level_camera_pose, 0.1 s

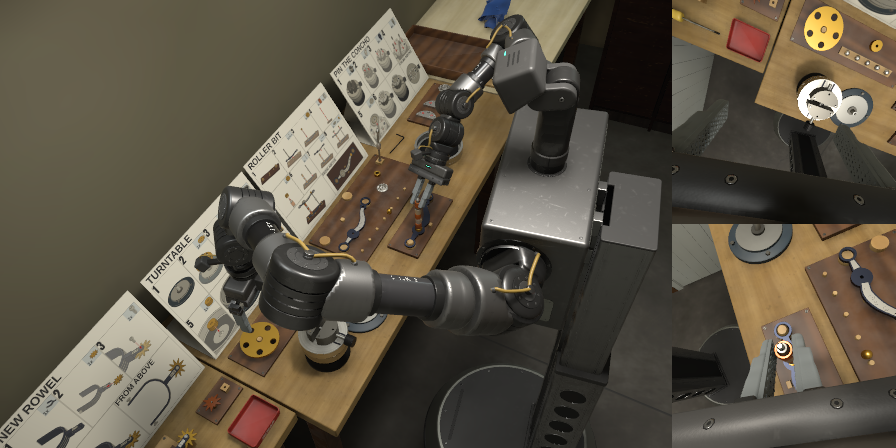R 85 1266 1167, -42 77 -49, -76 0 65, 18. L -282 1031 701, 0 100 0, 36 0 93, 110. Base. Camera 2261, -9 75 66, 99 12 0
R521817542458577451424500565018 L429758425500600500536500593110 B500500500

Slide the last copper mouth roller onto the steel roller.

R521818542458577451424500565000
